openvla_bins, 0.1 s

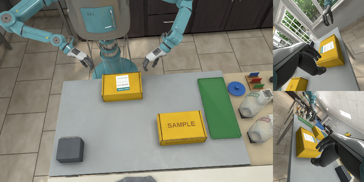R -284 -146 1313, 34 65 68, 77 22 -60, 37, tips 15 21 124, 21 72 125, 4 72 125. L 77 -140 1275, -13 61 78, 85 -33 40, 36, tips 15 -21 124, 21 -72 125, 4 -73 125. Base. Camera 1950, -5 -53 -84

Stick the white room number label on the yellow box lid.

done
